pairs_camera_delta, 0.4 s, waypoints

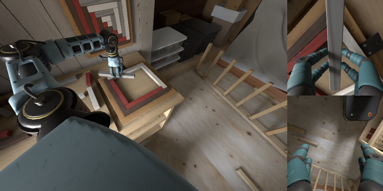R 435 264 232, 0 57 82, -79 -50 35, 112, tips 19 -66 131, 19 66 131, -19 66 131, -19 -66 131. L -166 -143 661, 0 58 82, 12 -81 57, 24, tips 18 20 130, 19 -20 130, -19 -20 130, -19 20 131. Base. Head 38 55. Camera 551, 0 -57 -82

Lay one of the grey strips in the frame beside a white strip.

R: position x=+0 y=+0 z=+0 thumb thumb_x=+0 thumb_y=+0 thumb_z=+0 index index_x=+0 index_y=+0 index_z=+0 middle middle_x=+0 middle_y=+0 middle_z=+0 ring ring_x=+0 ring_y=+0 ring_z=+0 | L: position x=+45 y=-18 z=+26 rotation rx=+0.2 ry=-13.6 rz=-19.9 grip=-14 thumb thumb_x=+0 thumb_y=-11 thumb_z=-3 index index_x=+0 index_y=+18 index_z=-7 middle middle_x=+0 middle_y=+19 middle_z=-8 ring ring_x=+0 ring_y=-18 ring_z=-7 | base forward=+0 left=+0 turn_left=+0.0 | head pan=-0.1 tilt=+0.0
